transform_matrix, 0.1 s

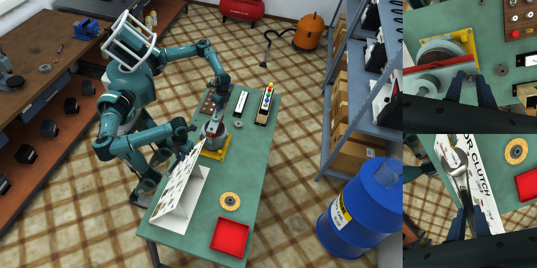R 430 -346 1101, 0 0 -100, 98 -20 0, 17. L 504 126 1000, -1 0 -100, 45 89 0, 25. Base. Camera 699 -1061 2150, -16 63 -76, 96 29 4
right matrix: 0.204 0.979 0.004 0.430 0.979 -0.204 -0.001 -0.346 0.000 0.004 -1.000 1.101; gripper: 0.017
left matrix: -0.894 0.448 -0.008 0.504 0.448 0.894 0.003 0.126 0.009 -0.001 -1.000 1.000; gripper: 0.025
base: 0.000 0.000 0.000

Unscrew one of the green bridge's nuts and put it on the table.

right gripper: 0.000
left matrix: -0.893 0.450 -0.008 0.504 0.450 0.893 0.004 0.126 0.009 0.000 -1.000 1.000; gripper: 0.002
